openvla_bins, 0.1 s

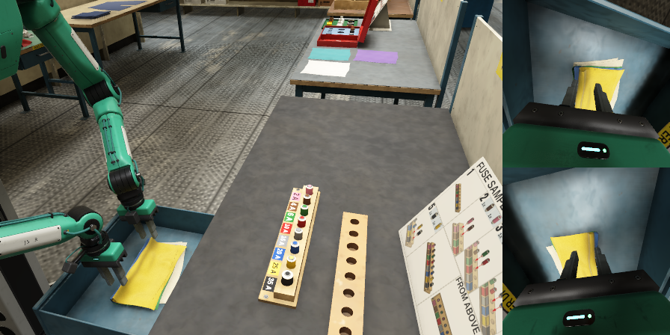R -372 312 1053, 21 84 49, -95 7 29, 32. L -328 213 1218, 22 85 49, 95 -7 -30, 32. Base. Camera 1555, -3 -84 -54

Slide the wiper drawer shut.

127 119 123 128 131 128 75 128 121 124 128 128 129 74 128 128 128
